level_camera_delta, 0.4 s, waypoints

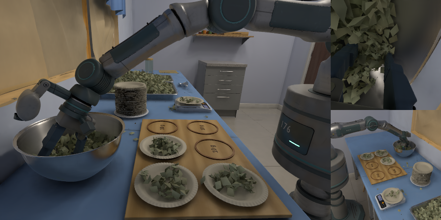R -295 284 389, -46 79 -41, -59 -61 -52, 66. Base. Camera 342, 1 33 94, 100 -3 0

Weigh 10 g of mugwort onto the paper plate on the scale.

R514525512500500500449 B500500500
